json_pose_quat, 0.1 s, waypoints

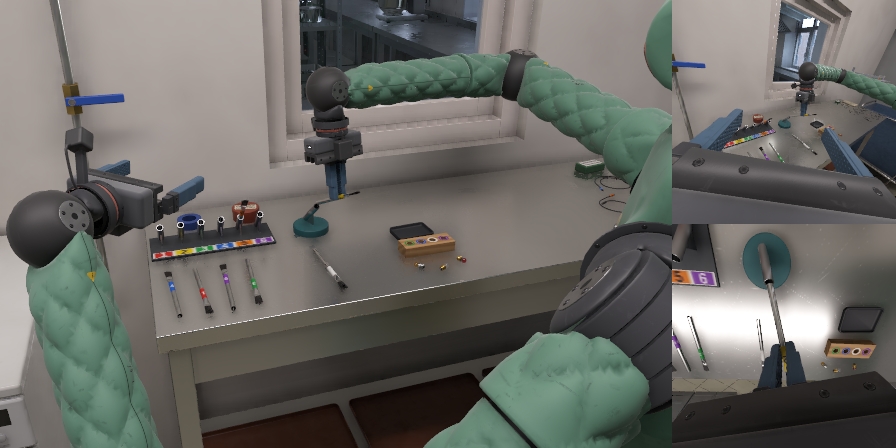R 692 -124 125, -13 4 -99, -36 -93 0, 8. L 703 307 299, 27 -96 -7, -96 -26 -8, 110. Camera 41 836 618, 51 -74 -44, -83 -56 0
{"right": {"position": [0.692, -0.124, 0.125], "rotation": [0.010, -0.981, 0.181, 0.068], "gripper": 0.008}, "left": {"position": [0.703, 0.307, 0.299], "rotation": [0.391, 0.564, -0.466, 0.559], "gripper": 0.110}}

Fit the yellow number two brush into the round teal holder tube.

{"right": {"position": [0.692, -0.125, 0.116], "rotation": [0.010, -0.982, 0.175, 0.069], "gripper": 0.000}, "left": {"position": [0.703, 0.308, 0.299]}}
